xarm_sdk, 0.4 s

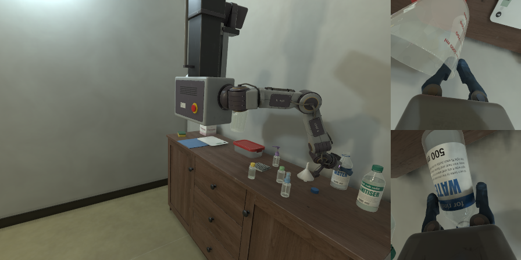R 515 -463 898, 85 -24 -47, 27 96 0, 72. L 421 202 1085, 45 -19 -88, 13 98 -15, 2. Base. Camera -554 -810 1288, 53 81 -25, 84 -53 4
right.set_servo_cartesian([514.9, -463.4, 898.2, 179.7, 62.2, 163.8])
right.set_gripper_position(850)
left.set_servo_cartesian([421.1, 202.4, 1085.4, -170.5, 27.4, 177.1])
left.set_gripper_position(23)
base.move(0.0, 0.0, 0.0)

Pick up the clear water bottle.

right.set_servo_cartesian([522.0, -464.9, 894.2, 179.7, 62.1, 163.7])
left.set_servo_cartesian([421.0, 202.5, 1085.7, -170.2, 27.4, 177.2])
left.set_gripper_position(0)
base.move(-0.1, 0.0, 0.0)
